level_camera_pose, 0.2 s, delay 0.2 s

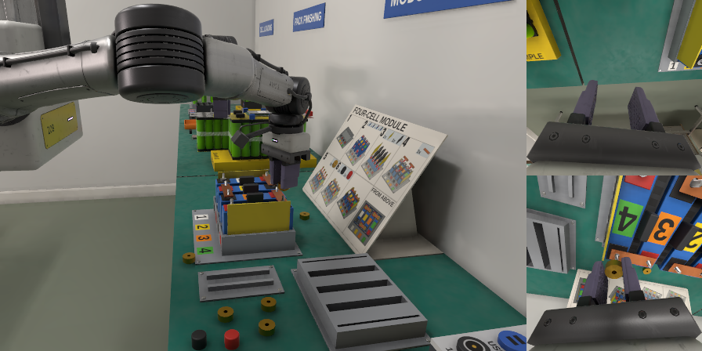R 49 256 742, 0 100 -1, -59 0 81, 23. L -115 175 1097, 0 100 0, -6 0 -100, 46. Base. Camera 1164, 1 32 95, 100 -2 0
R512564435500600499441500581023 L471544524500600500494500400046 B500500500

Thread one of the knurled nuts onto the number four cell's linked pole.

R512565436500600500440500580015
